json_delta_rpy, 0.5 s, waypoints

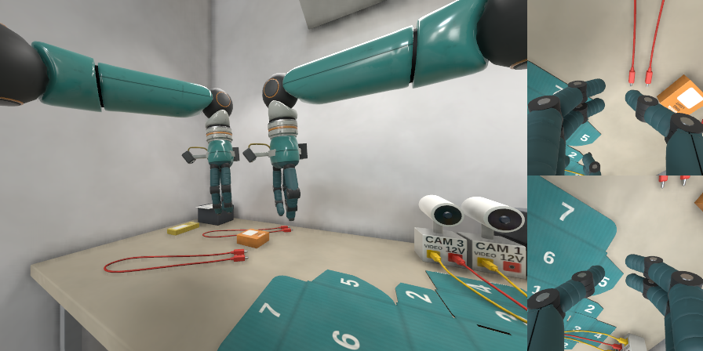R 558 5 993, 5 -7 -100, 97 23 3, 21, tips 0 -20 146, 12 19 147, -12 19 147. L 584 148 993, -2 -9 -100, 97 23 -4, 21, tips 0 19 146, 12 -18 147, -12 -18 146. Base. Head 7 0. Camera 195 12 1063, 99 12 0, 12 -99 0

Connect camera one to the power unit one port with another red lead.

{"right": {"position": {"x": 0.2, "y": -1.1, "z": -0.1}, "rotation": {"roll": 0.1, "pitch": 0.0, "yaw": 0.0}, "thumb": {"thumb_x": 0.0, "thumb_y": -0.6, "thumb_z": 0.0}, "index": {"index_x": 0.0, "index_y": -0.1, "index_z": 0.1}, "middle": {"middle_x": 0.0, "middle_y": 0.1, "middle_z": 0.1}}, "left": {"position": {"x": 0.0, "y": -1.4, "z": 0.1}, "rotation": {"roll": 0.1, "pitch": 0.0, "yaw": 0.0}, "thumb": {"thumb_x": 0.0, "thumb_y": -0.4, "thumb_z": -0.4}, "index": {"index_x": 0.0, "index_y": 0.1, "index_z": 0.0}, "middle": {"middle_x": 0.0, "middle_y": 0.2, "middle_z": -0.1}}, "base": {"forward": 44.6, "left": 43.6, "turn_left": 2.1}}
